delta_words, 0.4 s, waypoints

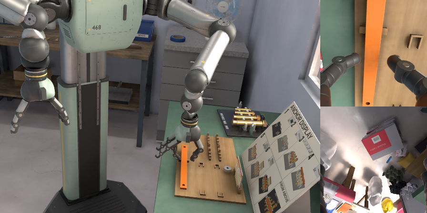R -318 541 935, 0 100 0, 82 0 57, 126, tips 0 -75 145, 23 74 147, 0 74 147, -23 74 147. L 154 734 1095, 3 100 6, 100 -3 -7, 34, tips 0 27 145, 23 -102 129, 0 -24 147, -23 -102 129. Camera 788, 4 44 90, 100 -8 0

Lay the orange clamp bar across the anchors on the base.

R right 0 L down 27 open 1t500501500m500500500r500499500
